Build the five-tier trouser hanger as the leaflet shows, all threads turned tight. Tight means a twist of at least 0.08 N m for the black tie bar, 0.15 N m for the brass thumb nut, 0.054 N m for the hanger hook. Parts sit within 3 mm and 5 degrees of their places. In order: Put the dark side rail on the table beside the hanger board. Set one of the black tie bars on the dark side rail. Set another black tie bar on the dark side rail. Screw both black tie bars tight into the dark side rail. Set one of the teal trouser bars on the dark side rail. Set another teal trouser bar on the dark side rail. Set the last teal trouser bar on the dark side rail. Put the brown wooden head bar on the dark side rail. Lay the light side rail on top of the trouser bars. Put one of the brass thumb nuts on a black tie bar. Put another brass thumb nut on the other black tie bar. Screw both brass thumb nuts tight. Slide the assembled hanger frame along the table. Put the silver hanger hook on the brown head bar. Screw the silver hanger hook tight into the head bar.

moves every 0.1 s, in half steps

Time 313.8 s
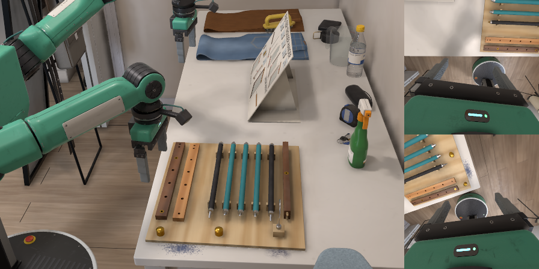C534 R461680481500600500475499403110e383636431 L476672618499600500476499403110e405632676

R497498499 L497498499
R497494499 L497492499
R497480499e503486503 L497480499e505482496
R497464499e503466503 L497462497e505464496
R496448500e503454503 L495448498e505452496
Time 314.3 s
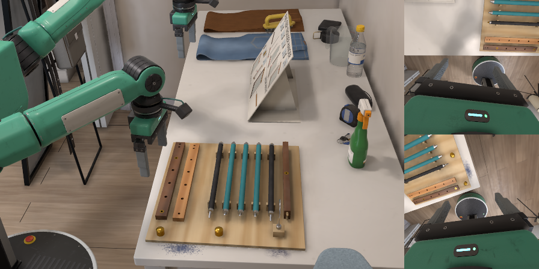C534 R461675481500600499475499403110e383632431 L476667617499600500476499403110e405628676

R495442498e503454503 L496442500e504450494
R497444499e504454505 L497442499e504450494
R497450499e504454505 L499448496e506452493
R497454499e503456503 L499452496e504454494
R497456499e503460501 L497458499e505456496
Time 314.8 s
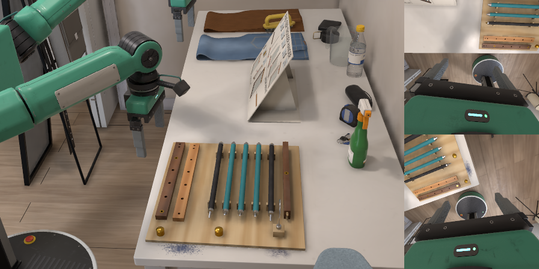C534 R461661481500600499475499403110e383619431 L476654617499600500476499403110e406616676

R497468499e504466500 L496468500e504460499
Re505482502
L497494499
hold
hold
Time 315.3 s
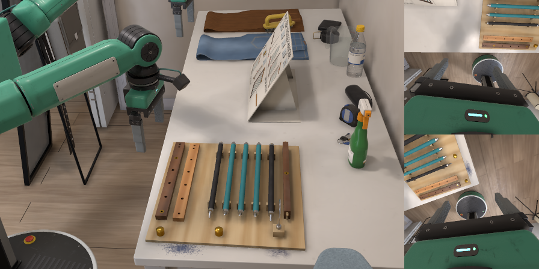C534 R461659481499600499475499403110e383615431 L476651618499600500476499403110e405611676

hold
R495496498
B504502501
B511505503
B520508505
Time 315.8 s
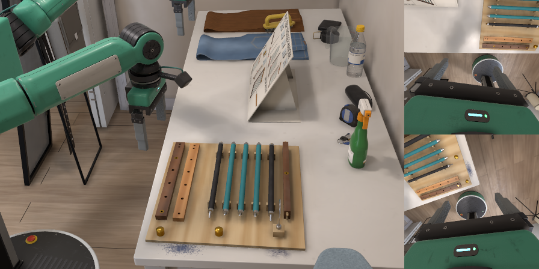C534 R464658482500600500475500403110e386614431 L478650619499600500476500403110e407611677

B528511507
B535515509
L500500500 B541518511
B547520513
B552522514
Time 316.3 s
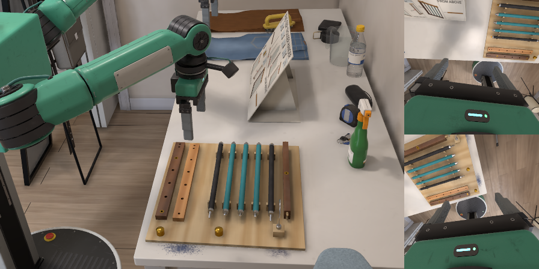C534 R489658492500600500479499402110e411615438 L498651629499600500480499402110e423611683

B554524514
B556525515
B556524515
B556524515
B554523514
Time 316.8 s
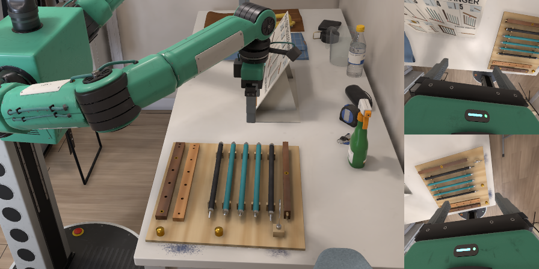C534 R524658508500600499484499401110e448614449 L525651645499600500485499401110e447611695

B550521513
B546519512
B540517511
B534515509
B526512507
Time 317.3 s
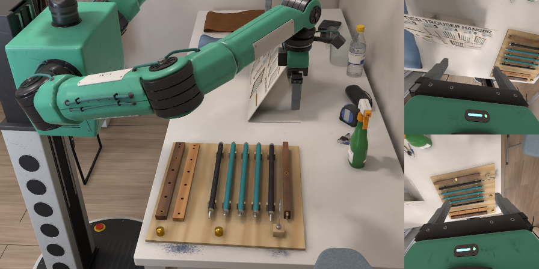C534 R549658520499600499488499401110e476614458 L545651657499600499489499401110e465611705

B519508505
B510504503
hold
hold
hold
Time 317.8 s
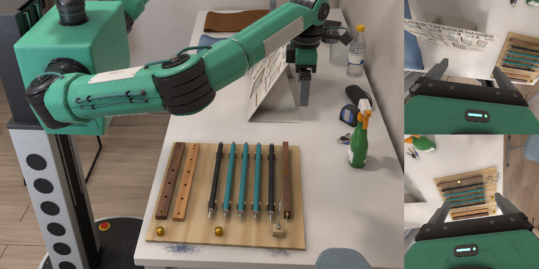C534 R552658522500600500489500401110e483614461 L547651659499600500490500401110e469611707

hold
hold
hold
hold
hold
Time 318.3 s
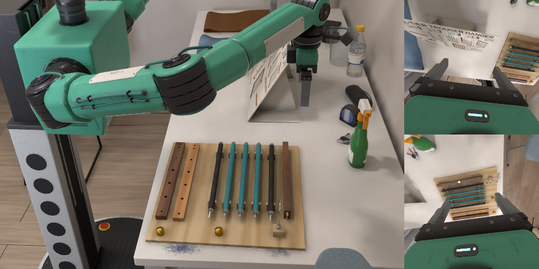C534 R553658522500600499489499401110e483614461 L548651659499600500490499401110e470611707

R484498487500500500491 L486504486500504500489
R471500475500500500471 L477512473500510500465
R451498457 L460520453500518500500
R436498445502500499480 L448526439500524500461
R420498432 L436536424500528500500e504504499
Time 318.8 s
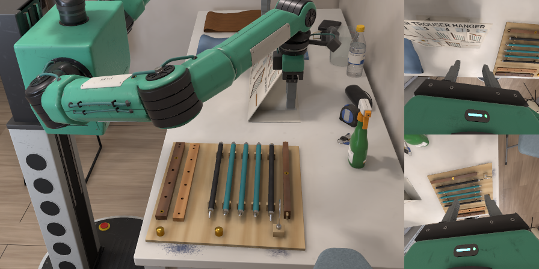C534 R542658513500600500489500401061e476615451 L539656649499600500476500403050e469612708

R413500424500500500493 L431540415500532500487e509500495
R406498418 L427544410500534500500e513500490
R404498419 L427548412498534501500e520500486
R405500421501498502500 L428550414498534501500e526500479
R407500420 L427552412498534501500e532498472
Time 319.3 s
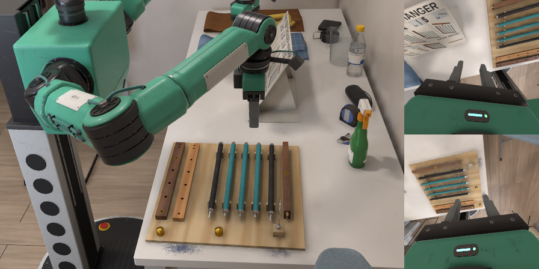C534 R518658493501600500490500401055e455618429 L521669626499600500447500415041e472612706

R407500420 L428552414500534500500e538496466
R410500423 L429552416500534500500e544496459
R418498433 L429556416498534501500e550496451
R430498441 L429558416498536501500
R449498457 L431558417498536501500
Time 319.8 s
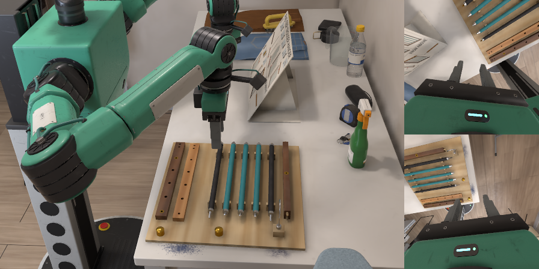C534 R497659475500600500490500401055e432626415 L503684603500600500423500436041e484610694

R466498473 L432560419498534501500
R482498488 L434562423498534501500e561506414
L434564423498534501500e561508403
R496498501 L434564423498534501500
L431566422498534501500
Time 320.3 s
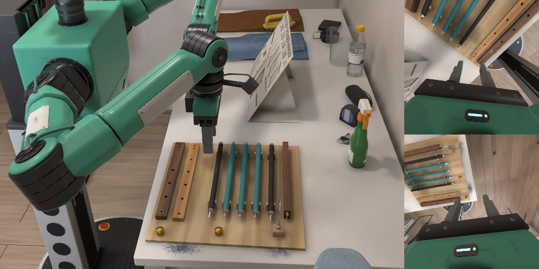C534 R494659472500600500490500401055e427628413 L486701582499600500407500462041e500613670

L433566421497534499500
L436568424499534498500
L435570427500534500500e536540370
L435570427498534501500
L438570428497534499500
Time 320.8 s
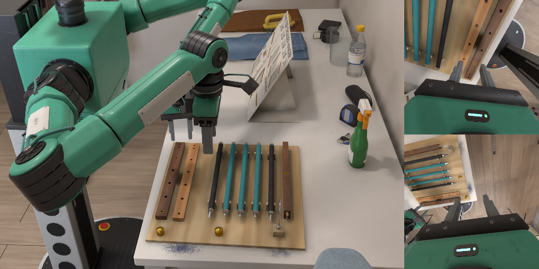C534 R494659472500600500490500401055e427628413 L470719562500600500400500492041e511623636

L441572431497532499500
L450570444498526501500
L466566462498518501500
L482556481500510500500
L492540495e500524478
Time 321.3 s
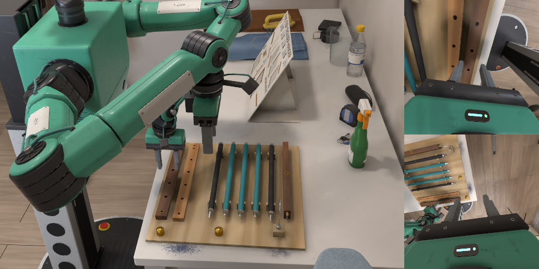C534 R494659472500600500490500401055e427628413 L461737550500600501401500510041e512638614

L496520501
hold
hold
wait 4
R497496503 L497498503
hold
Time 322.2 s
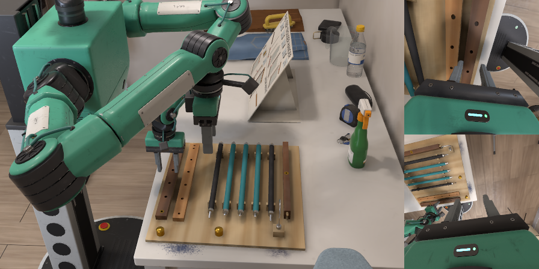C534 R494658472500600500490500401055e427628413 L460738551500600500400500510041e512639612

R498496505 L499498503
hold
R497498503
L500500504
L504506511
L507514517
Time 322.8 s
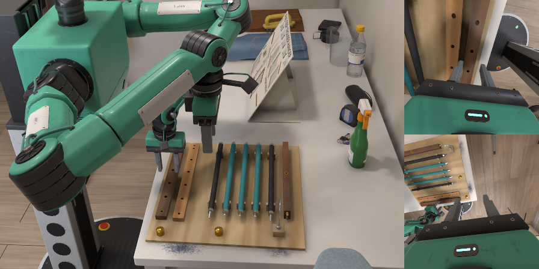C534 R494658472500600500490500401055e427628413 L461739551500600500400500510041e512639613

L505522513498500501500
L500526506
L499528503
L498526501
L499524503
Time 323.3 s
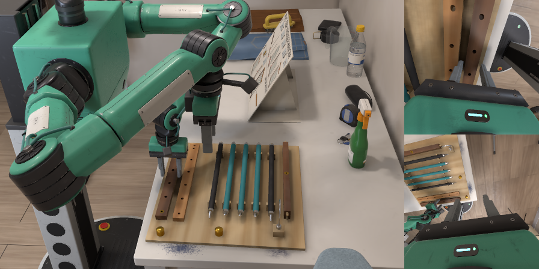C534 R494658472500600500490500401055e427628413 L462745553500600500400500510041e513644614

L499522503
L499512503
hold
hold
L498500501499500498460
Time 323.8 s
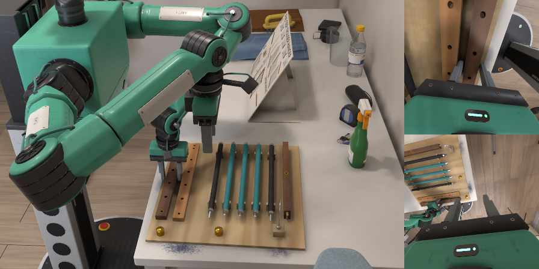C534 R494658472500600500490500401055e427628413 L462749553500600500400500510041e513646614

hold
hold
hold
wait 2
L499480503
L501460502
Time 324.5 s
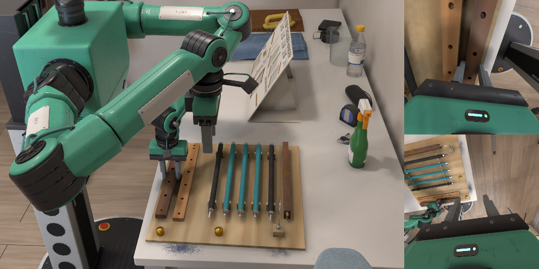C534 R494658472500600500490500401055e427628413 L462746553500600499400500510032e513646614

L519444504500492500500
L541440506500482500500e503448542
L574456508500468500500e503462557
L599478511500456500500e505478569
L603492516501444502500e504498571
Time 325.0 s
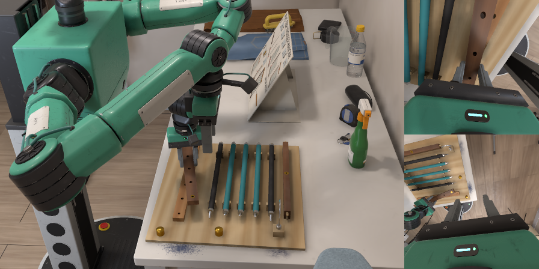C534 R494658472500600500490500401055e427628413 L479736555500600500401500483032e514636626

Re498496501 L594494521500436500500e504498565
L575496527499432498500e499502554
L564494527499430498500e498500546
L556500523500430500500e499506541
L557500519500432500500e499506535
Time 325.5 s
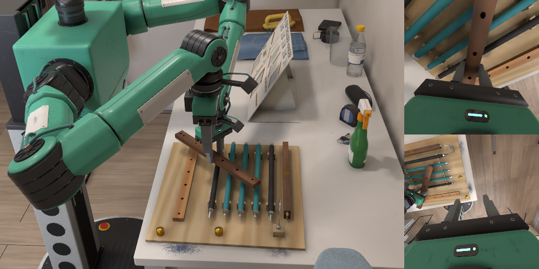C534 R494658472500600500490500401055e427627413 L498736561500600500430500428032e514636640

L556498512500432500500e499506524
L556496506500430500500e499506515
L555498502500430500500e500508511
L554498501499432498500e500510506
L555498498499432498500e501510502
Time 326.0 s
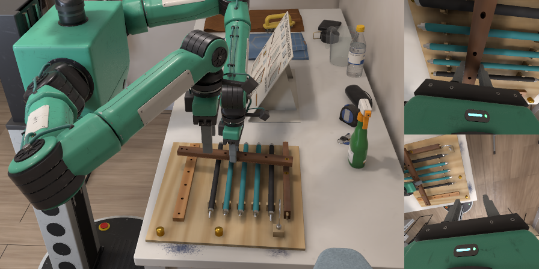C534 R494658472500600500490500401055e427627413 L513736562500600500487500401032e513638644

L555496498498430501500e500504496
L554498496498430501500
L554496496499430498500
L554498496499432498500
L554498496500430500500
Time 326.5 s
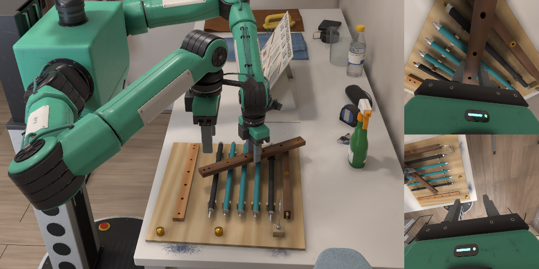C534 R494658472500600500490500401055e427627413 L527736561500600500549500413032e514640643

L552498495500430500500e502510484
L555498494500432500500e502504482
L562498493497434499500e503506475
L571498496499436498500
L590500493500442500500
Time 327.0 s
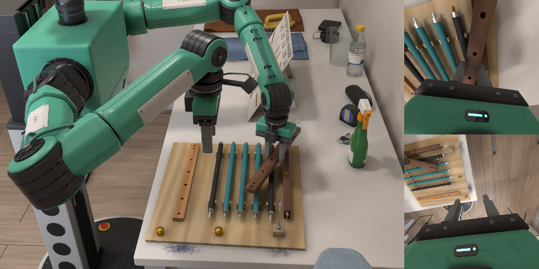C534 R494658472500600500490500401055e426627413 L544736559500600500590500457032e514642639

L608504490500450500500
L616510489499458498500e501540437
L612518489499466498500e497546426
L586534490499476498500
L560552494499486498500
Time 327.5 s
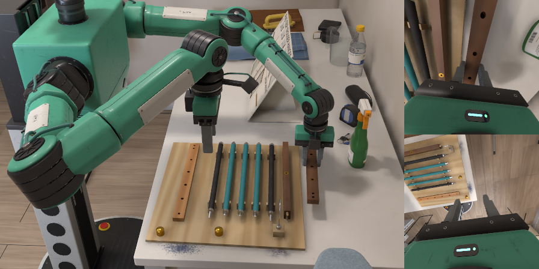C534 R494658472500600500490500401055e426626413 L571742556499600500599501488032e514653623

L533552498501494497500
L517540500
L505520502
hold
L499496503499500498500
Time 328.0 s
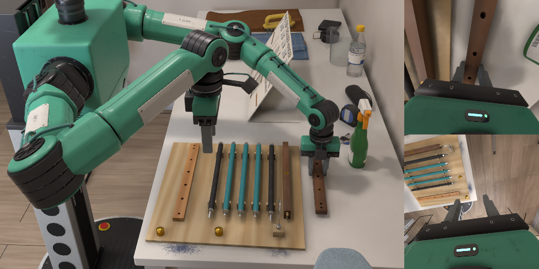C534 R494658472500600500490500401055e426626413 L575750556500600501599500490032e512661616

hold
hold
L496498501
L496500501
L496504501
L497506503
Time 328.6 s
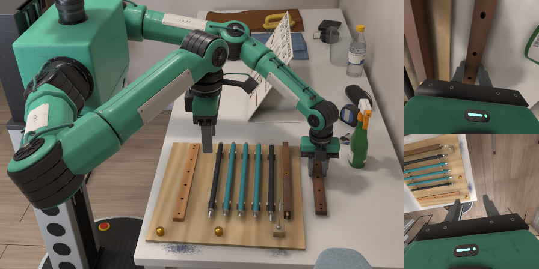C534 R494658472500600500490500401055e426626413 L575751556500600501599500490032e512662616

L497506503
L499506503498500501500
L497496503500500500500
L499496503
hold
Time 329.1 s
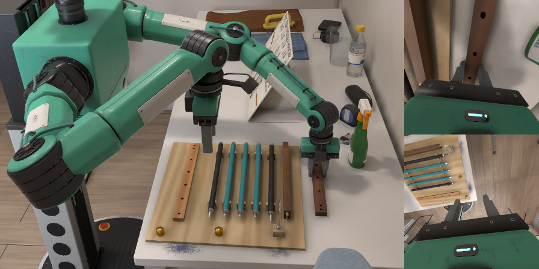C534 R494658472500600500490500401055e426626413 L575751556500600501599500490032e512662616

hold
L496496501
hold
L496498501498500501512
hold
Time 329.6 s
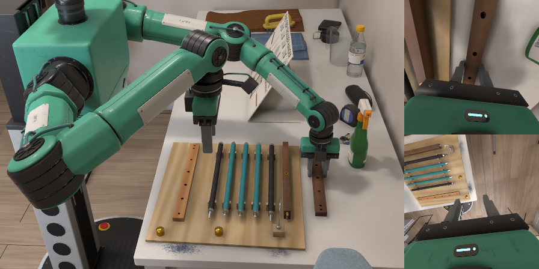C534 R494658472500600500490500401055e426626413 L575751556500600500599500490043e512662616

L499498503
hold
L498496501
L496482501
L497464503
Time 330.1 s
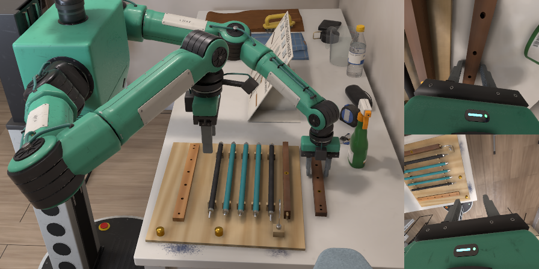C534 R494658472500600500490500401055e426626413 L575749556500600500599500490044e512662616

L497440503
L493424503500504500495
L481434507504518500500
L469460508507534502493e504468511
L456482508510548503500e502472510
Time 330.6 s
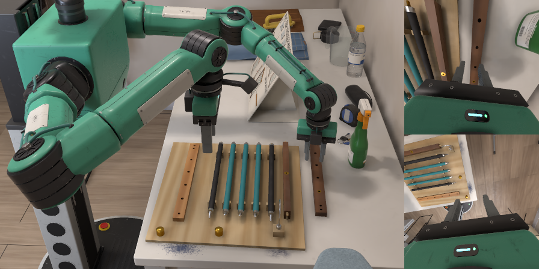C534 R494658472500600500490500401055e426627413 L570735557500600504596501473032e514651622

L450492511511556502496
L445496513512564504500
L443498513513566506500
L441500514514566508500
L440500512514566509500e501488502
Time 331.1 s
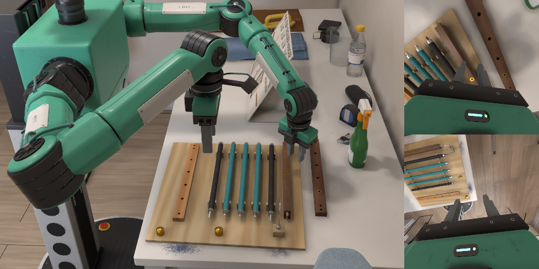C534 R494658472500600500490500401055e426627413 L556735559501599515565511425028e514647627

Re503496501 L440498512515566511500e499484496
L442496512513566512500e500488496
L440500512514564514500e500492494
L443498513515564516500e499490492
L443498513515564516500
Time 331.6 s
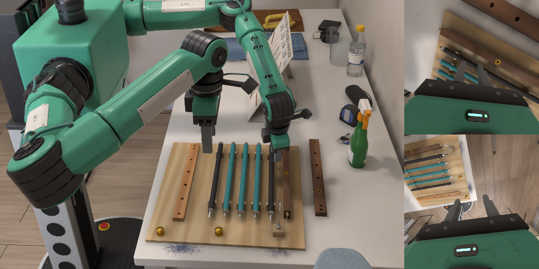C534 R494658472500600500490500401055e426626413 L541735562501596527510527404028e514642627

L442496512515564518500
L440498512514564520500
L440498512515562522500e499492486
L443498513515562522500
L442498512516562524500
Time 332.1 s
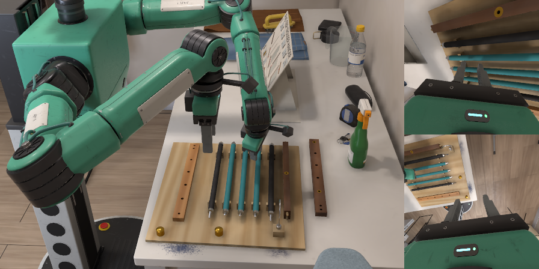C534 R494658472500600500490500401055e426626413 L527735565503592538451535420028e514640625

L441498514516562526500
L441498514515562527500
L442498512515560528500e498500477
L442498512515558528500e497498475
L444496511516556530500e497500475
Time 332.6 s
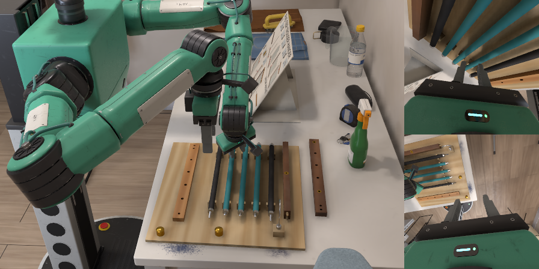C534 R494658472500600500490500401055e426626413 L512735567504587549410524464028e514639620

L446496510516554530500
L450498511515548527500
L457498510511542524500
L465498509510534520500
L472502506508528516500
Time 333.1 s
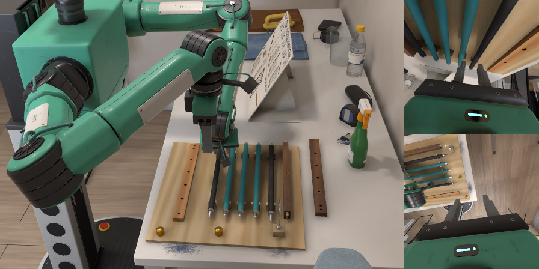C534 R494658472500600500490500401055e426626413 L501734569506582557400505503028e513641616

L481512505504518511500
L489522504503510507500
L494518502
L498508501
hold
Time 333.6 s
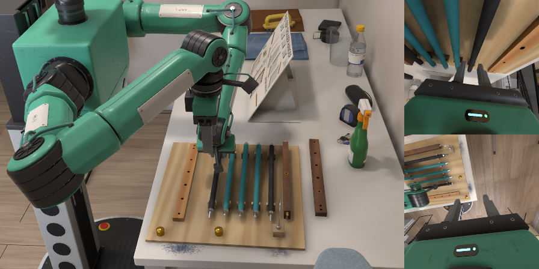C534 R494658472500600500490500401055e426626413 L499738569506581558401500510028e513644614

hold
hold
L497508510
L498518518497500499500
L499526524e502512512
L500528523e502510510
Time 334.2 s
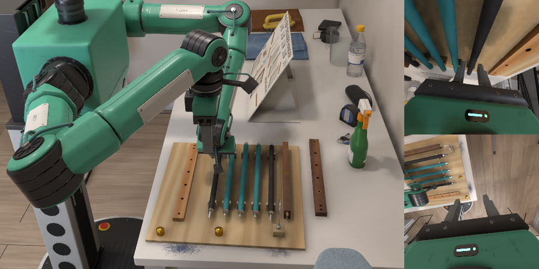C534 R494658472500600500490500401055e426626413 L499742573506582557401500510028e513645616

L499526520
L500520517
L500510511
hold
hold
